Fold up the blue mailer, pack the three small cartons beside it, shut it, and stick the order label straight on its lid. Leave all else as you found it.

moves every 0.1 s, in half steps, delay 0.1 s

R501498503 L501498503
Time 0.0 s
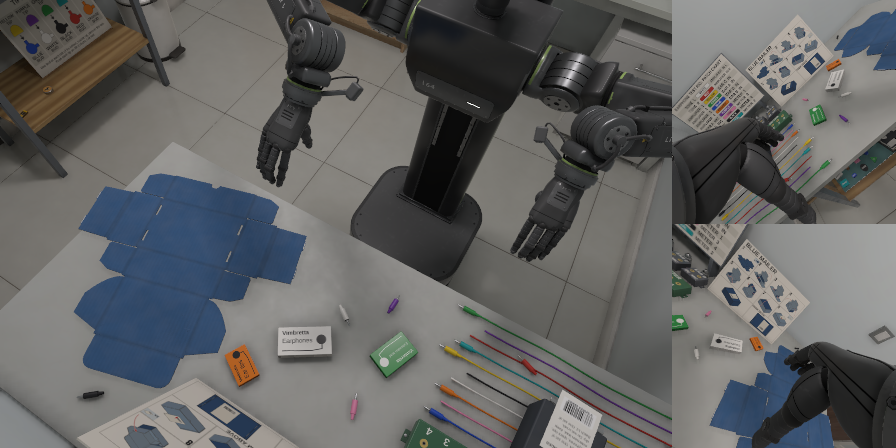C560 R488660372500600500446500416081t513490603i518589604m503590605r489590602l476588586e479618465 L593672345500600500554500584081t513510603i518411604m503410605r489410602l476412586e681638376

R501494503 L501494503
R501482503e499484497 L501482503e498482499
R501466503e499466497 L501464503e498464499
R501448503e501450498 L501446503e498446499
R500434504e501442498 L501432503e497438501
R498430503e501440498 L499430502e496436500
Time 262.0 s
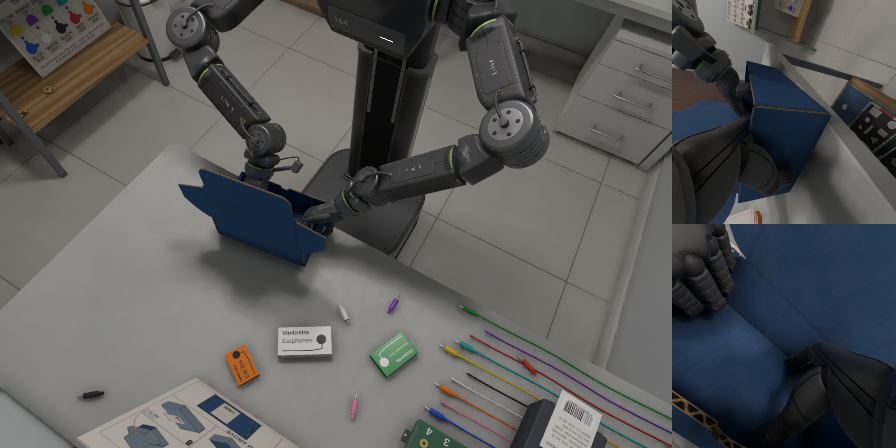C560 R463732385498600498460498408081t514494603i518589604m504591605r489591602l477587586e428667464 L496729369478583448594503465005t508469603i517452604m504450604r489450601l476450592e582644374

L498532496t505493498i500502499m500499500
Lt505494499i500501500m500499501
Rm502482502 Lt505494499r500499501
L500530496t504494499m500499501
Lt504494499i500499500
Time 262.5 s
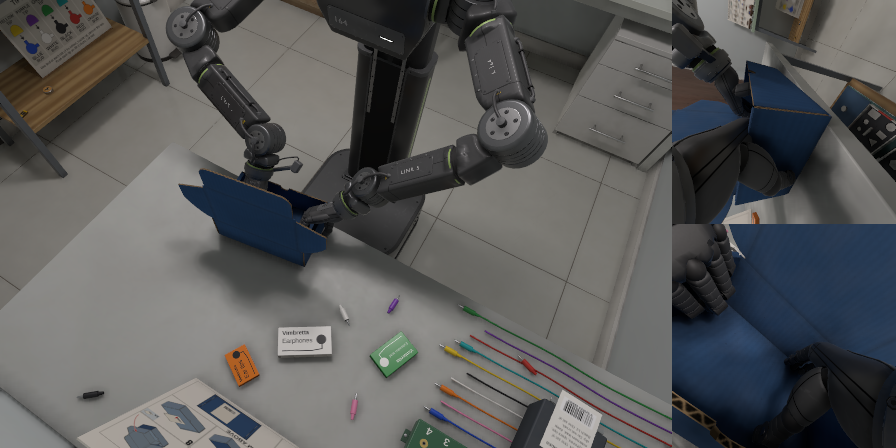C560 R463732385498600498460498408081t514493603i518589604m504591605r489591602l477587586e428667464 L496730369479584450594503465008t509471604i517453604m504449604r490449602l477451592e582644374

Lt504495499m500499500
Rm501482502 Lt504496499r500501500
Rm501481502 Lt503501500i500497501r499500500l500496500
Rt501500500 L501528494492502502500t503501501m500500501
Rm501481501 Lt503500501
Lt503499500
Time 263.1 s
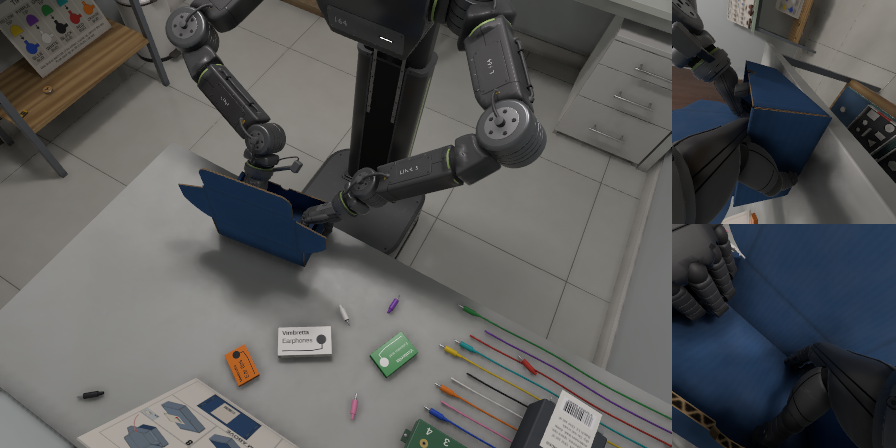C560 R463732385499600498460498408081t514493603i518589604m504591605r489591602l477587586e428667464 L496730370479584450594502465013t512474605i517449605m504448605r489448602l477448592e581644374

Lm500501500
Rm501481502
Lt501498500
hold
Rm500482502 Lt501497500
hold
Lt500497499
Rt501500500
Lt500497499
hold
Rm500482503
hold
Lt500496499
Rt501500500
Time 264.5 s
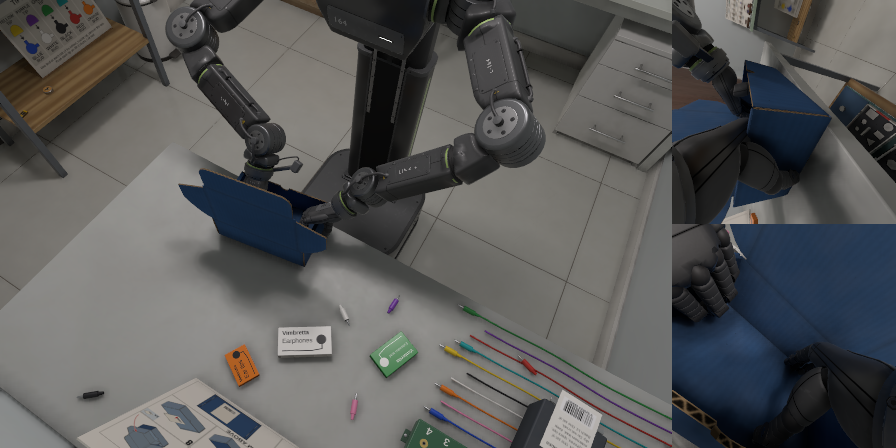C560 R463732385499600498460498408081t514493603i518589604m503590605r489591602l477587586e428667464 L496730370480584449594501465012t513473605i517449605m504449605r489448602l477447592e581643374

hold
hold
Lt500496499
hold
hold
hold
Lt499496499
hold
hold
hold
Rm501482502
hold
hold
hold
Lt500495498
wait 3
Rt501500500
Rt501500500
Rt501500500 Lt500495499
Rt501500500
Rt500500501
Rt500500501
Rt500501500 Lt500495499
Rt500500499
hold
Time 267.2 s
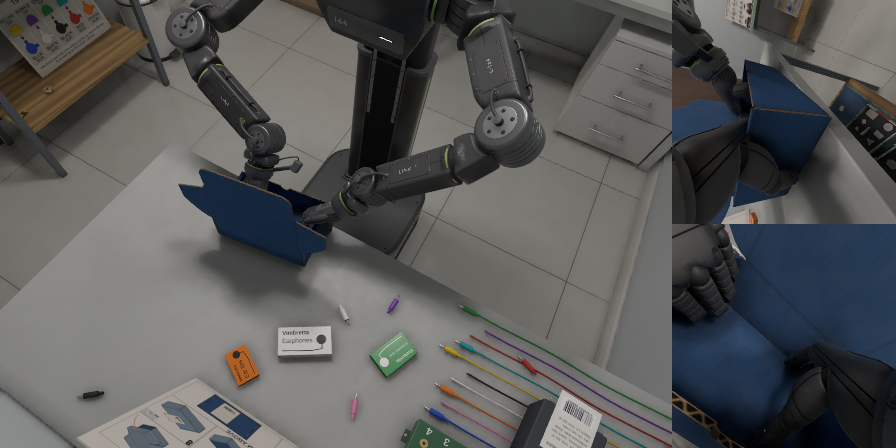C560 R463732385499600498460498408081t514493603i518589604m503590605r489591602l477587586e428667464 L496730370480584449594501465011t513473604i517449605m504449605r489448602l477447592e580643374

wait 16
Rm500482502
hold
hold
hold
R492506498 L501514494t500498500i500503501m500503500r500503500l500503500
R482494495m500483501 L501504494t501494498i500502499m500502499r500506500l500505500
R479490493506502497500t499499501m500483501 L498502492493506505500t501486496i500505498m500503499l500505500
R485494494505506496500t499497501 L497502489494508506500t502480492i500507496m500504497
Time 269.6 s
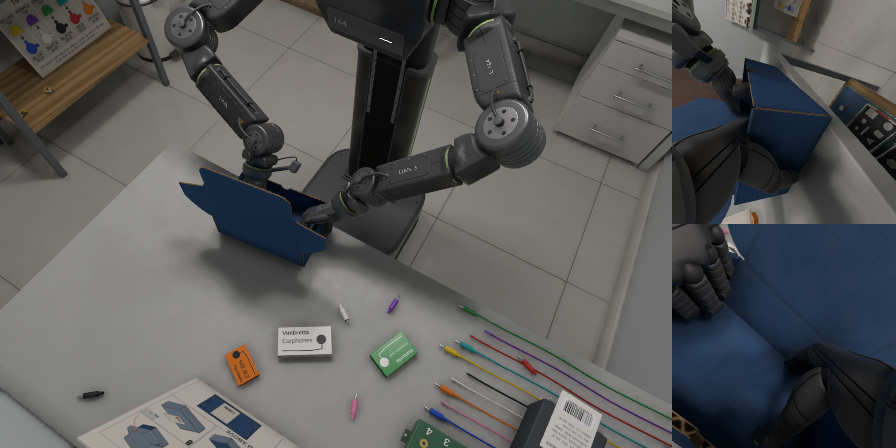C560 R462731384499600499460499408078t514493602i518589604m504578606r489591602l477587586e427666465 L496730369480584449593501464007t513471604i517452604m504451605r489452603l477451592e581643374

R494496499504510498500t499497501m500497501 L495504488495512504500t501485495i500504499m500502499r501504498
R499496502501512498500m500502500 L495504488495514504500t501484494i500504499m500502499r501505498
R501500505502514501500t500499500m500505500r500500499 L495504488496516502500l501502500
R501500505500516500500m499508500 L495504485496516502500r501503499
R501502505500514500500m499511500 L494506487498516503500t500485494i500503498
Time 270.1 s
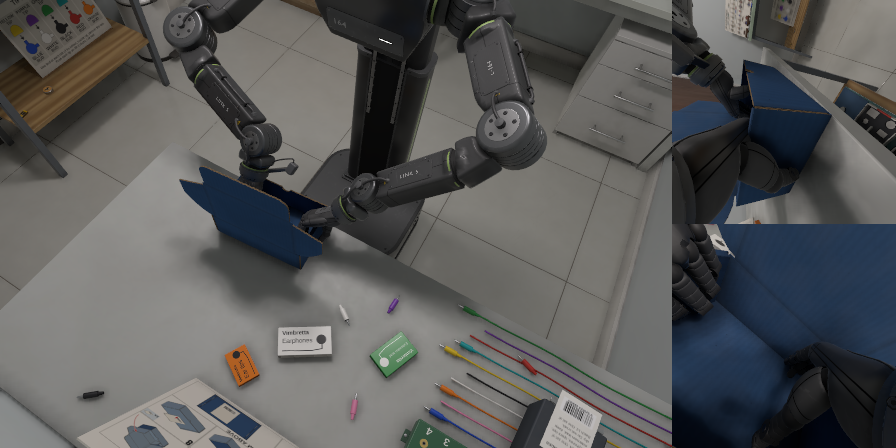C560 R461730384500600501453501412081t513490603i518589604m504577606r489590602l477587586e428666464 L494729367475583450590501457006t514471604i518453604m504452604r489453603l477452592e581643374

R501502505500512500500m499512499 L495506488498514503500t500489496i500502499m500501500r500502499
Rm500510499 L497506494t500496499i500501500r500501500l499500500
Rm500508498 Lt500501500i500499500m500499500r500499500l500499500
Rm500506499 Li500499500m500498500r500498500l500498500
Rm500504499 Lt500501500i500498500m500497500r500497500l500497500
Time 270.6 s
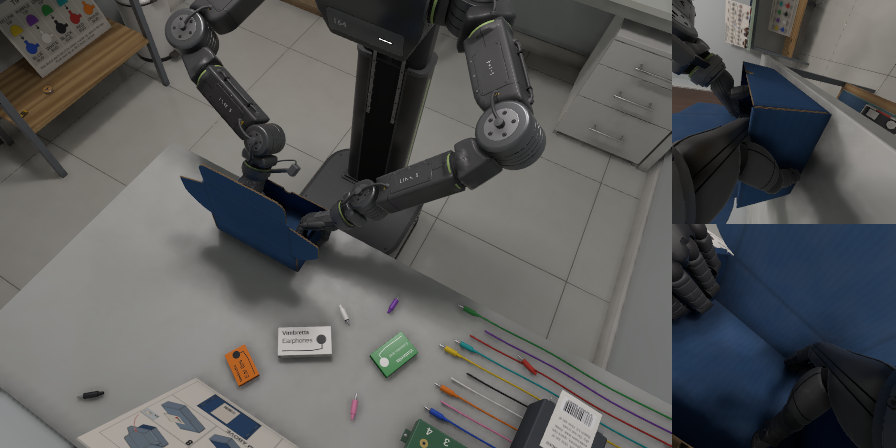C560 R461731385500600501448501414081t513489603i518589604m503590605r489590602l477587586e428667464 L494729365472583451588502452009t515473605i518452604m504451604r490452603l477452592e581643374

L500506500t500501499i500497500m500497500r500497500l500496500
Lt499502499m500497500r500497500
hold
R502500501m500501499 Lt499502500i500498500m500497500r500498500l500498500
R510496503 Lt499504500i500494501m500495500r500493500l500493500
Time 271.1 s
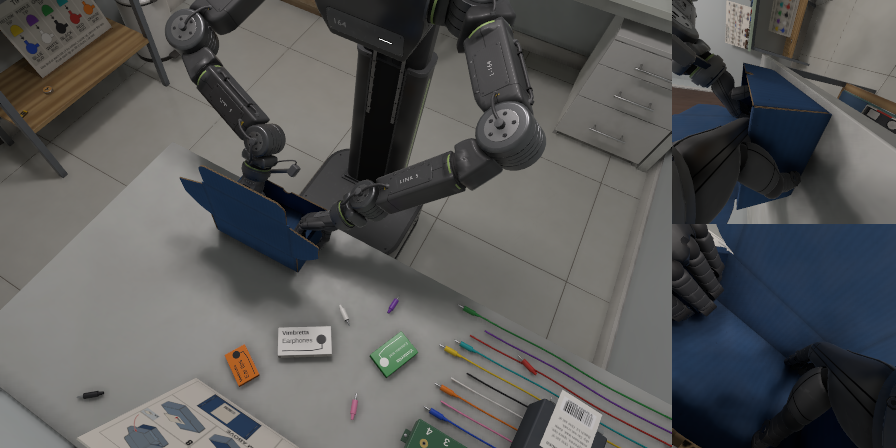C560 R461731385500600501448501414081t513489603i518589604m503591605r489590602l477587586e428667464 L493729365471583451587502451015t514476604i518449604m504447604r490448603l477448592e581643374

R518492505 Li500494501
R524492502m500499500 Li500495501m500496501l500494500
R525496496m500498501 L503502502t499502501i500496501m500497501r500497499l500496500
L511482513
L519458527t499502500i500498500m500498500
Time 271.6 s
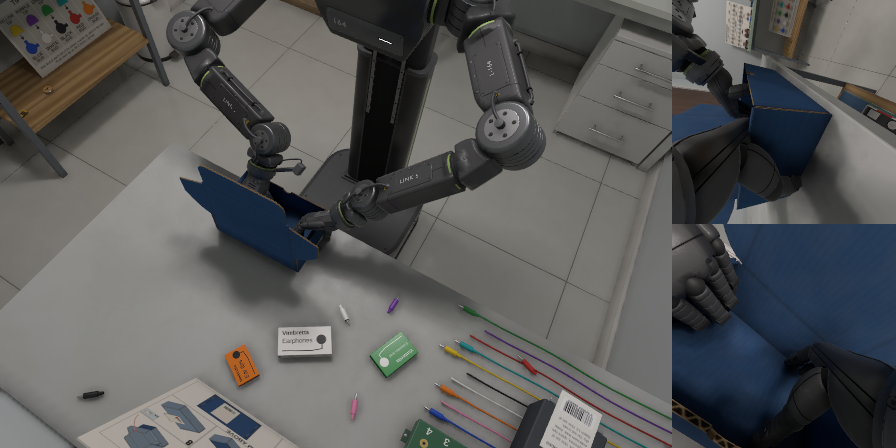C560 R464730385500600501448501414081t513489603i518589604m503590605r489590602l477587586e430667463 L494729365471582451587502451026t513480605i518442605m503441605r490441602l477439592e582643374

Rm500499500 L524438539t500501500r500499500
L525422544i500499500l499499500
L519400536507492504500t500501500i500499500
L510378522517482507500t500501500i500498500m500499500r500498500l500498500
L504364505525474512500e531396518
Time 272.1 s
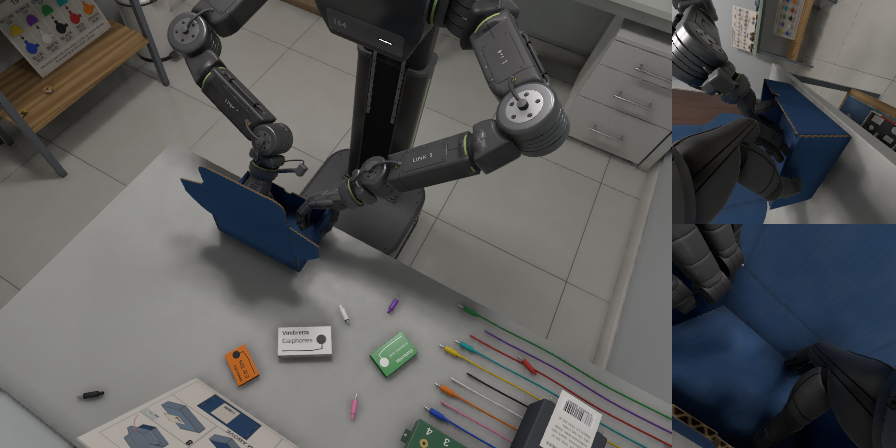C560 R465730385500600501448501414081t513489603i518589604m503589605r489590602l477587586e430667462 L498713372471583452589505455029t513482605i518440605m503440605r490440602l477438592e588629375

L503358495531470513500t500502500i500498500m500498500e534396524
L506364485535468515500e539406529
L509372480535468515500t500502500i500499500m500498500r500499500l500498500
L509386475536468518500
L509398473536468518500t500501500i500499500r500498500
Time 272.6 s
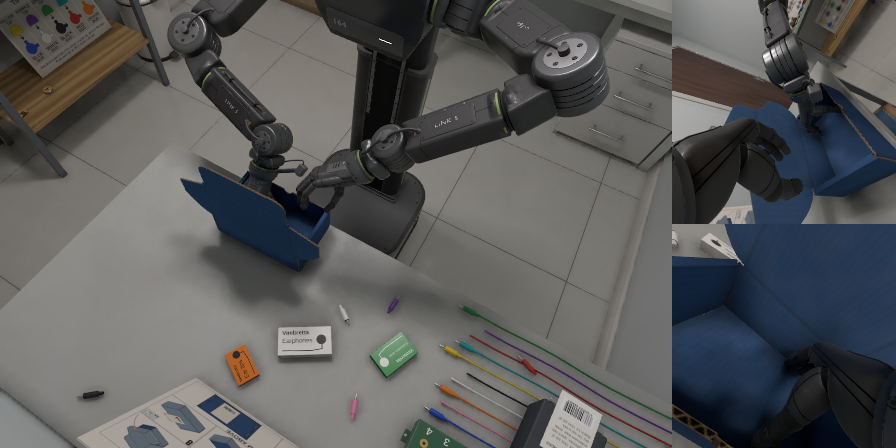C560 R465730385500600501448501414081t513489603i518589604m503589605r489590602l477587586e430667462 L499687369471589465595522477033t512484605i518438605m503438605r489438602l477435592e596611381

L508412470537468519500t500501500m500499500r500499500
L507422467537470519500t500501500i500498500m500499500r500499500l500499499
L506432466537470519500t500501500r500499500
L505440468537470519500t500502500m500499500
L501448470537470519500r500499500l499499500
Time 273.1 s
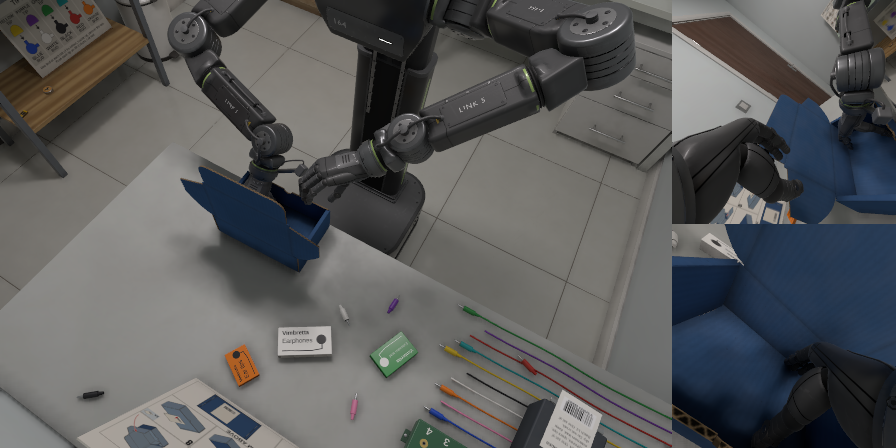C560 R465730385500600501448501414081t513489603i518589604m503589605r489590602l477587586e430667462 L500672363465592482593537505036t512485605i518436605m503436605r489436602l477434591e601605385

L500456472537470519500i500499500m500499500r500499500l499499500
L497462473537472519500m500499500
L494468474537472519500t500501500m500499500r500499500l500499500
L492472477537472519500m500499500r500499500
L490478478536472521500i500499500m500499500r500499500l500499500
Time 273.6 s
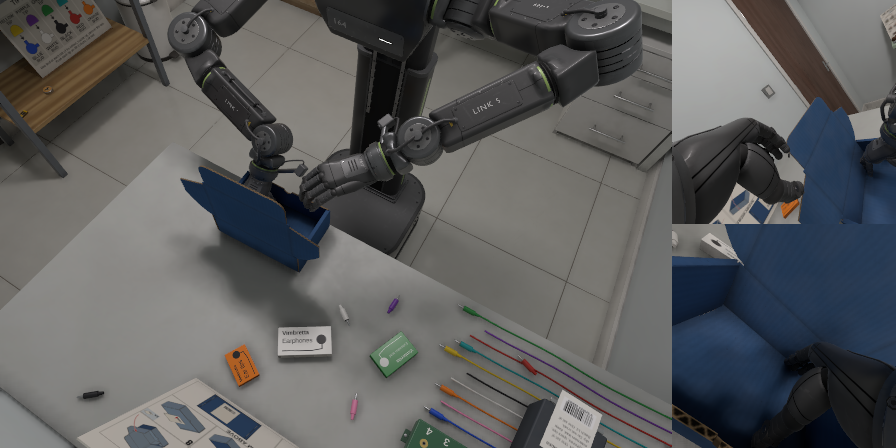C560 R465730385500600501448501414081t513489603i518589604m503589605r489590602l477587586e430667462 L499664358455589499584543534039t512486605i518435605m503435605r489435602l477433591e604605386

L486482480538472522500
L484488484538472522500
L480492486538472522500
L476494489538472522500
L474498492538472522500
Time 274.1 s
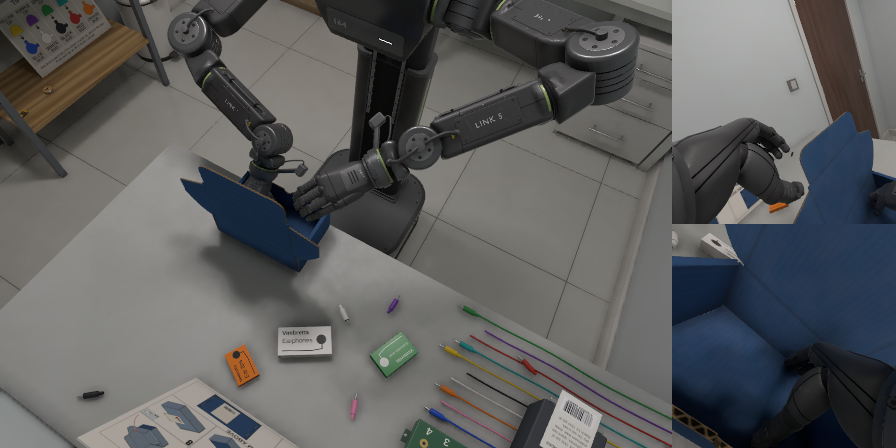C560 R465730385500600501448501414081t513489603i518589604m503589605r489590602l477587586e430667462 L495662355441580511569542560040t512487605i518434605m503434605r489434602l477432591e606615383

L471502495538472522500
L467504497538472522500
L466506499536474521500
L474504501526480515500
hold
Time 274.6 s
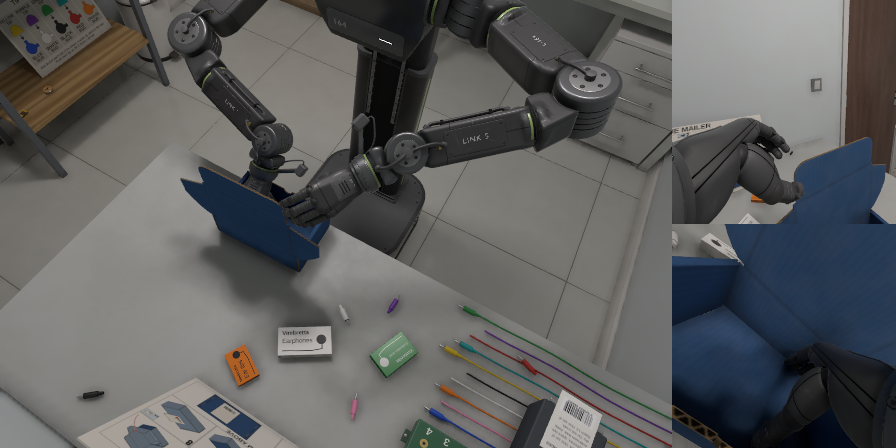C560 R465730385500600501448501414081t513489603i518589604m503589605r489590602l477587586e430667462 L488662354429568519551532580040t512487605i518434605m503434605r489434602l477432591e604629380

hold
hold
hold
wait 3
L500498507
hold
